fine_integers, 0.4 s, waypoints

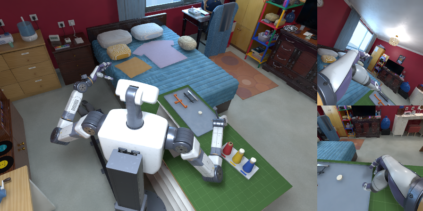R 567 -455 136, 54 34 -77, 54 -84 0, 35, tips 15 12 124, 15 82 126, 6 44 74, -10 40 66, -21 39 59. L 523 318 464, 47 -87 -16, -83 -37 -42, 96, tips 15 12 123, 21 -106 124, 4 -106 125, -13 -107 122, -28 -104 102. Base. Camera -508 -208 1276, 69 13 -71, 21 -98 3
56672,-45472,13643,-26796,-7839,-9643,3511,1535,1242,12409,1532,8152,12555,604,4354,7438,-981,3997,6612,-2100,3861,5922,52331,31844,46397,15518,-14647,17186,9600,1500,1196,12309,2112,-10563,12425,397,-10617,12531,-1257,-10692,12153,-2815,-10436,10223,0,0,0

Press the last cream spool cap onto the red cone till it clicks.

68273,-37550,7650,-24732,-11193,-8978,3502,1530,1260,12410,1519,8186,12557,629,4358,7399,-987,3999,6600,-2064,3865,5920,52315,31864,46396,15512,-14646,17188,9600,1500,1195,12310,2112,-10562,12425,397,-10616,12531,-1257,-10692,12153,-2815,-10435,10223,11,12,-2
